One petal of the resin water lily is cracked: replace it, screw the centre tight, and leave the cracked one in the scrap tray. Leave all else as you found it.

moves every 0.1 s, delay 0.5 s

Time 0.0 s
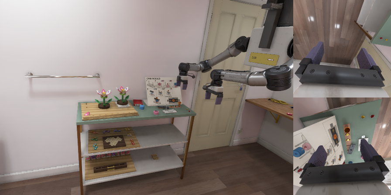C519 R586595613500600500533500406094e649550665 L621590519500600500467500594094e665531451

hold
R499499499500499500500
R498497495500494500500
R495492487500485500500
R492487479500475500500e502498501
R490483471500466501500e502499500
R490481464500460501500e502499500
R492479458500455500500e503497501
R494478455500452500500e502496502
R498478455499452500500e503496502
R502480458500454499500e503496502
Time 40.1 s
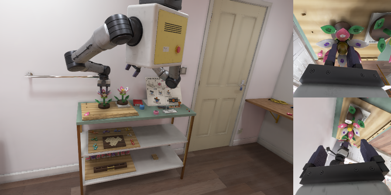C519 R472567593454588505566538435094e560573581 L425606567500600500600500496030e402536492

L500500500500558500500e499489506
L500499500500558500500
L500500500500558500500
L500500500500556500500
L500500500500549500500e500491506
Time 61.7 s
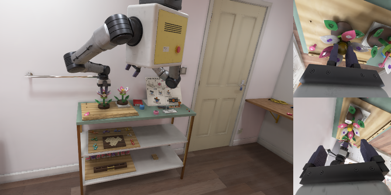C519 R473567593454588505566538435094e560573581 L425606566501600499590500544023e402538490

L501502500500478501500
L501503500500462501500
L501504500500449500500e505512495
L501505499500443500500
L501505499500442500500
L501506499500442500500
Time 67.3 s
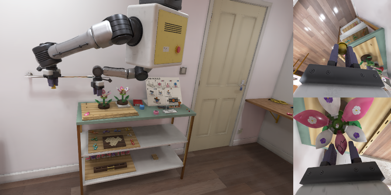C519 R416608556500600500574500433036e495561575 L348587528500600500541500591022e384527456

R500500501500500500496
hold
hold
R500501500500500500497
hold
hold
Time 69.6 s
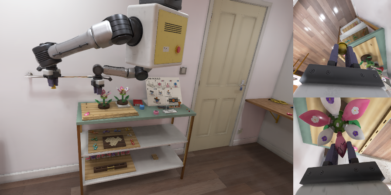C519 R416603556500600500574500433027e495560576 L348587528500600500541500591022e384527456

R500490500
R501479500
R505468503
R512465505
R527473512e520490529
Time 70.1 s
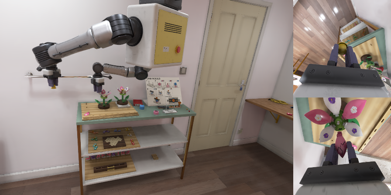C519 R416600556500600500574500433027e495559577 L348587528500600500541500591022e384527456

R541484517e534485542
R550494522e544482546
R551499520e548487536
R553501521
R553502521500499499500
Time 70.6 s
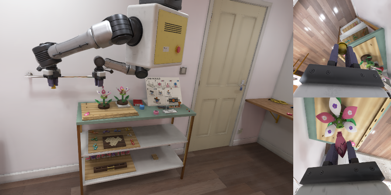C519 R421586558499600500574501433027e497556584 L347587528500600500541500591022e384527456

R552501522502495499500
R551500522504490499500
R551500522507484499500
R552501523509480498500
R552501523510477497500
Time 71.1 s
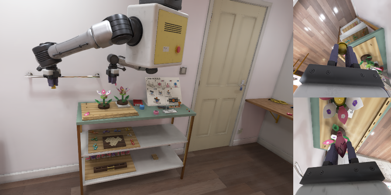C519 R446585572499600500574501433027e520551604 L348587528500600500541500591022e384527456

R551501523510477496500
R551504523510477495500
R548510522510477495500
R539524518510477494500e537489495
R527539512509478493500e522503491
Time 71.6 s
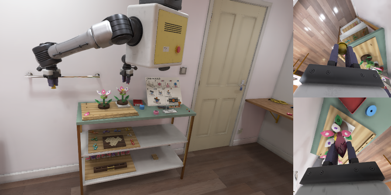C519 R471585587498599513590507458027e546542615 L348587528500600500541500591022e384527456

R513549506507482494500
R504552503506487496500
R500552500504493498500
R500548499
R500535500
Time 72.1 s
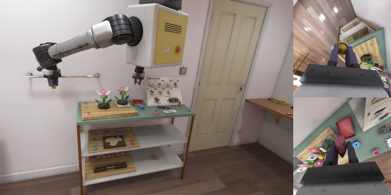C519 R491594600497595530600504499027e567534617 L348587528500600500541500591022e384527456

R500522500
R500510500
hold
R499500500
hold
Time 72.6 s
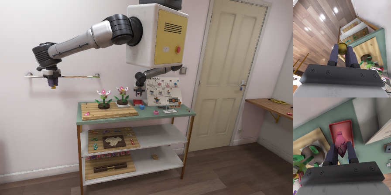C519 R492619601496593536599500512027e564544611 L348587528500600500541500591022e384527456

R499501500
R500507502
R500514503
R500518503
R499519503
R500517502
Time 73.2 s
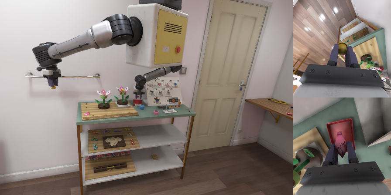C519 R492622601496593536599500512027e564545611 L348587528500600500541500591022e384527456

R500515500
R501511499
R500508500
R500504500
hold
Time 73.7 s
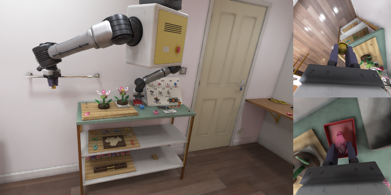C519 R492630602496593536599500512027e562548609 L348587528500600500541500591022e384527456

R500500500
hold
hold
hold
R500500500500500500513
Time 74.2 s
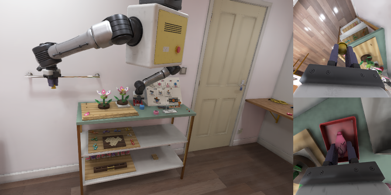C519 R492634602496593536599500512027e561550608 L348587528500600500541500591022e384527456

hold
hold
hold
hold
hold
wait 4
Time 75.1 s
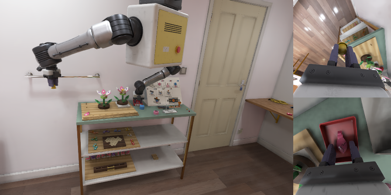C519 R492634602496593536599500512040e561550608 L348587528500600500541500591022e384527456

R500496500
R500489499
R500481499
R500478498
R500473498
R500467497
R501461497
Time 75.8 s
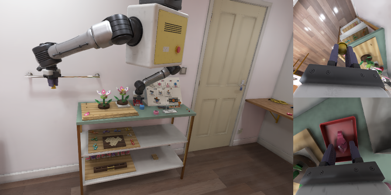C519 R492632602496593536599500512040e562549608 L348587528500600500541500591022e384527456

R501457495
R501455494
R500454493
R499455493
R499458493
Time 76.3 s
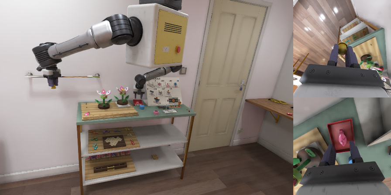C519 R492616600495593536599500512040e565543612 L348587528500600500541500591022e384527456

R499464495
R500475496
R500486498
R500494499
hold
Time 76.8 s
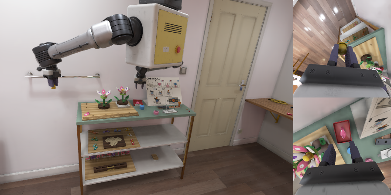C519 R493593597495593536599500512040e567535616 L348587528500600500541500591022e384527456

hold
hold
B502502499
B507511495
B515525490
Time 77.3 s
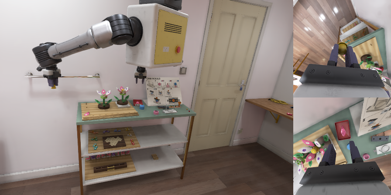C519 R493586596496593536599500512040e566533617 L348587528500600500541500591022e384527456

B522538486
B527547483
B530552480
B530554479
B527552480
B523546483
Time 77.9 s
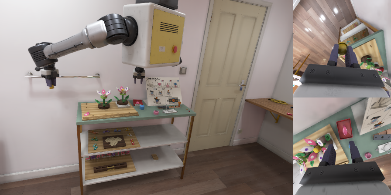C519 R486586593496593536600500509040e560533613 L339587529500600500543500590022e373527456

B518537486
B512524491
B505510496
hold
hold
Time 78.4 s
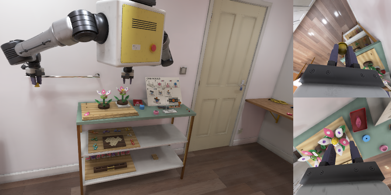C519 R465586584499593536600500502040e540533599 L314587531500600500549500587022e344527456

hold
hold
hold
hold
R493500492501501500500
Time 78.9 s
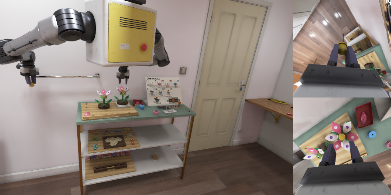C519 R460586582500593536600500500040e536533595 L309587531500600500551500586022e337527456

R485500483503501500500
R474501472504502499500
R469501466505503499500
R466501463506503499500
R468501463506503499500e440520493
R467501463505503499500e425492506
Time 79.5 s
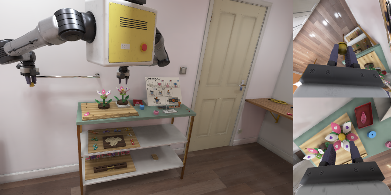C519 R459586580500593537600500500040e532537595 L309587531500600500551500586022e337527456

R464500461505503499500e409471511
R463500460506503499500e403466502
R463501458506504499500e406470487
R463502458506504499500e416477474
R462503458506503499500e426484464
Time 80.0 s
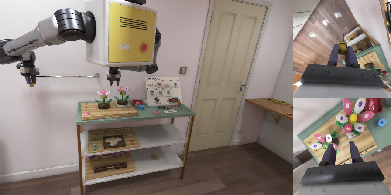C519 R443586562503589545600499495040e501547592 L309587531500600500551500586022e337527456

R463510458506503499500e436489458
R466520461506503500500e443490454
R470531466506503500500e450490452
R476541473506503500500e463500452
R481546479505503500500e479515456
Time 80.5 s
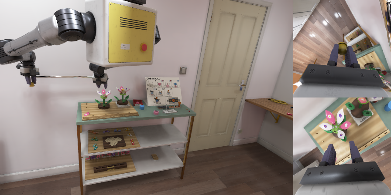C519 R424587541507583555599499489040e456534584 L309587531500600500551500586022e337527456

R485547483503502500500e494529462
R489541487502501500500e502530470
R493530491
R496517495
R498507498
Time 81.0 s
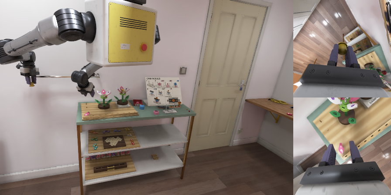C519 R408602523511576564599500483040e433533559 L309587531500600500551500586022e337527456

hold
R500500500
hold
hold
R501506506500500500496
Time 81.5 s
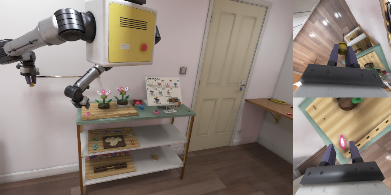C519 R404617518513574566598500481040e434542548 L309587531500600500551500586022e337527456

R502512512
R503516516
R503517515
R502518514
R502517511
R501515506e509512499
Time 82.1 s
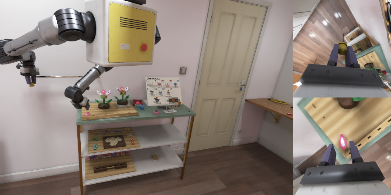C519 R404620520512574566598500481038e435543549 L309587531500600500551500586022e337527456

R500512502e510513497
R500508500
hold
hold
hold
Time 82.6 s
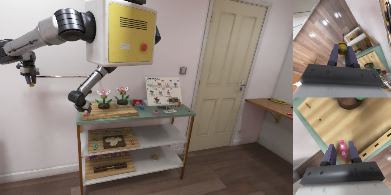C519 R405628526512574566598500482036e438547550 L309587531500600500551500586022e337527456

R500503501
R500505501499500500500
R500504500
hold
hold
hold
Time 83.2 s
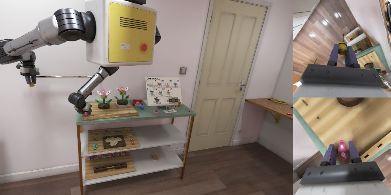C519 R405631527512574566598500482036e440550549 L309587531500600500551500586022e337527456

R500501500500500500497
hold
hold
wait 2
R500500499500500500497
hold
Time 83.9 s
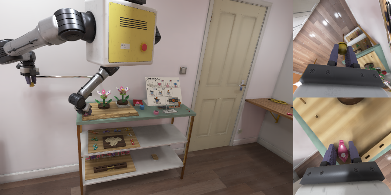C519 R405632527512575565598500482036e440550549 L309587531500600500551500586022e337527456

R500500500500500500497
hold
hold
hold
R500500500500500500497
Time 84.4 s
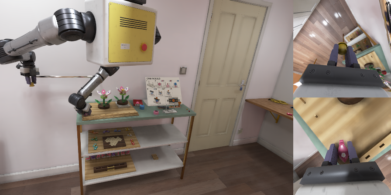C519 R405632526512575565598500482030e440550549 L309587531500600500551500586022e337527456

R500500500500500500496
R500500500500500500509
R500500500500500500497
hold
hold
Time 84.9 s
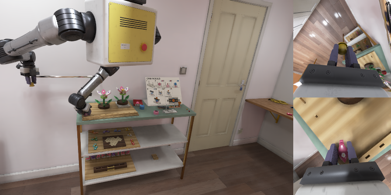C519 R405632527512575565598500482027e440550549 L309587531500600500551500586022e337527456

R500500500500500500496
R500500500500500500509
R500500500500500500509
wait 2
R500498500
R500497500
R500496500
R500496500
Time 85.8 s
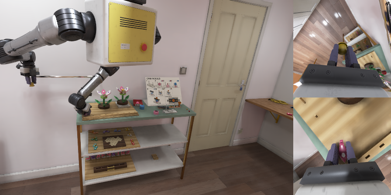C519 R405632527512575565598500482024e440550549 L309587531500600500551500586022e337527456

hold
hold
hold
R500490500
R500479500
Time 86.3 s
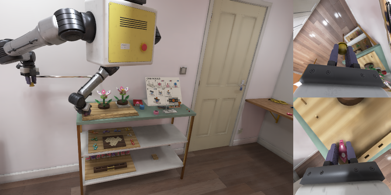C519 R405631526512575565598500482025e440550550 L309587531500600500551500586022e337527456

R499466501
R500458500500501500500
R500453500497502503500
R500452499493504506500e500474529
R500453501488507509500e500466533
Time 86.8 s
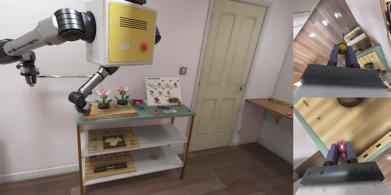C519 R405626527512575565598500482025e440548552 L309587531500600500551500586022e337527456

R501454503484509511500e508467538
R507460514482510512500e525475547
R513469525481511511500
R518483537480512511500
R520495543480512510500
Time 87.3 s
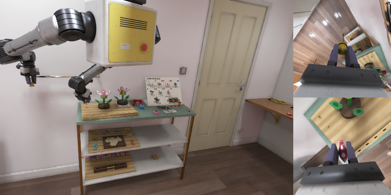C519 R405603526509582557597506476025e439535566 L309587531500600500551500586022e337527456

R523503547480512509500e578503542
R522505546480511508500
R521505543480512507500
R518503538480511506500
R514503529483510505500
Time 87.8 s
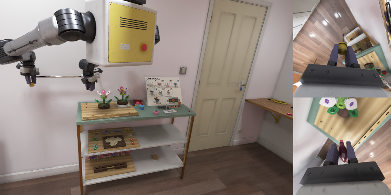C519 R411590540499597525588513455025e461527591 L309587531500600500551500586022e337527456

R509502519488507504500
R504501509494504502500
hold
hold
hold
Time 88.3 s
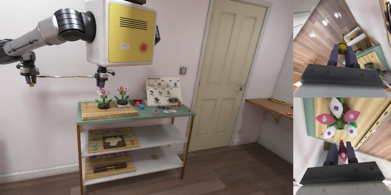C519 R421592561489599492576503435025e496526603 L309587531500600500551500586022e337527456

R498506497
R496511494500500499500
R496516494
R498516497
R500517499
R500517499
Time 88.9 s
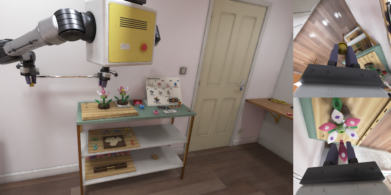C519 R422592563487598487574500432025e499527603 L309587531500600500551500586022e337527456

R500515500
R499512500
R499507500
R500503499
hold
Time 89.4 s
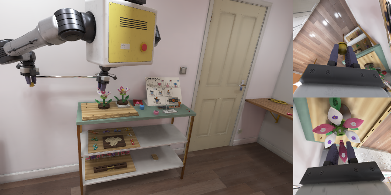C519 R421600561488598487574500432025e497531601 L309587531500600500551500586022e337527456

hold
R500500501
hold
R500503501500501500500
R500506500
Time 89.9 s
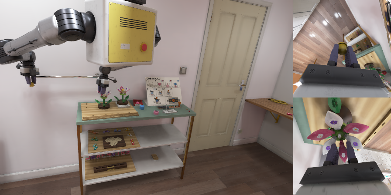C519 R421604561488598487574500432025e497533600 L309587531500600500551500586022e337527456

R500507500
R500507500
hold
hold
R501501501
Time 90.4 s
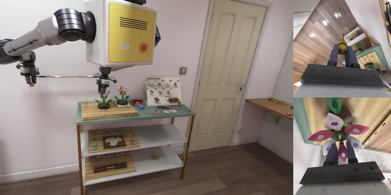C519 R421606561488598487573500432025e497534600 L309587531500600500551500586022e337527456

hold
hold
R501497501
R501493501
R500488500
R499483499e499489505
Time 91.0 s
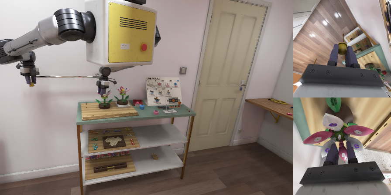C519 R421607561488598486573500432025e497535599 L309587531500600500551500586022e337527456

R499475497
R499471492500499500500
R497480482504497499500
R495494472510495497500
R494504467516492495500
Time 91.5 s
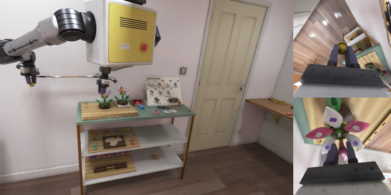C519 R421603561488598487573500432025e497532601 L309587531500600500551500586022e337527456

R494506468521489494500
R495507469523488493500
R495509469523488491500
R496514472522488490500
R496518476522489489500
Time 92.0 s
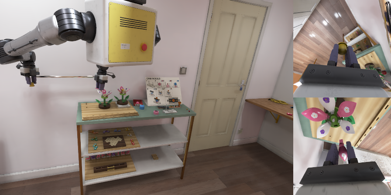C519 R419596551492600499578505437025e487531599 L309587531500600500551500586022e337527456

R498522483522489488500
R499525489521489487500
R500527495521490486500
R500527498520491486500e473512462
R500528500516493488500
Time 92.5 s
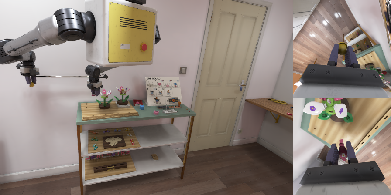C519 R417602536503592538591513460025e459536584 L309587531500600500551500586022e337527456

R500528501512495491500
R501528501506498495500
R500526500
R500521501
R500516500
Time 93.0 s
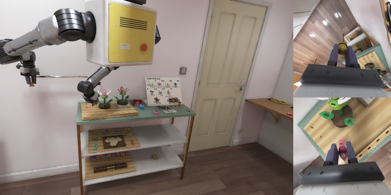C519 R417615533513570570598502479025e444543564 L309587531500600500551500586022e337527456

R500511500
R500509500
R500508500
R500507499
R500504500
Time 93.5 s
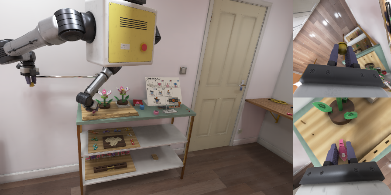C519 R417628534515566574598499481025e444550557 L309587531500600500551500586022e337527456

R500502500
hold
hold
R500492500
R500483500
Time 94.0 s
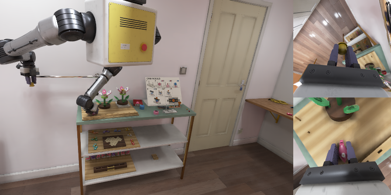C519 R417631534515566574598499481025e445552555 L309587531500600500551500586022e337527456

R500471500
R500463500e494480517
R500456500496502503500e497475524
R499452500491504507500e498468531
R499450499484508511500e502461538
